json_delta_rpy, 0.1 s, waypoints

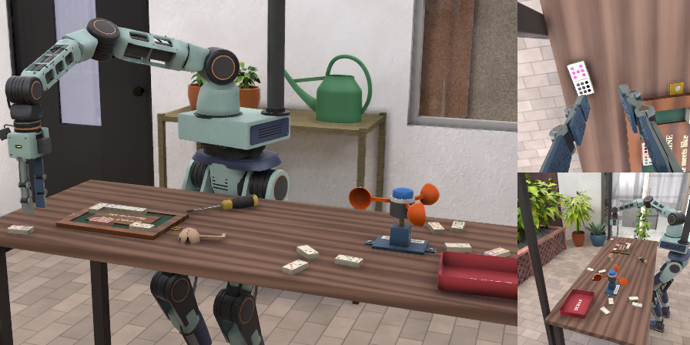R 660 -71 71, -2 0 -100, -92 -39 2, 46. Base. Camera 1741 1423 590, -78 -58 -24, -60 80 0

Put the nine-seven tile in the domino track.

{"arm": {"position": {"x": 36.3, "y": -10.7, "z": -17.0}, "rotation": {"roll": -0.2, "pitch": -0.7, "yaw": 1.1}}, "base": {"forward": 0.2, "left": -0.4, "turn_left": 0.0}}
